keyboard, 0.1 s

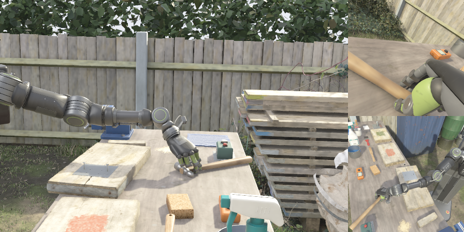R 84 517 1480, 29 96 6, 52 -10 -85, 23, tips 16 30 113, 25 69 114, 6 69 114, -12 46 63, -26 44 58. Camera 537, 1 22 98, 100 -3 0

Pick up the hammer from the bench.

> d1 x17 thumb 1 4 -2 index 0 -3 0 middle 0 -2 -1 ring 1 0 -1 little 1 -1 -1
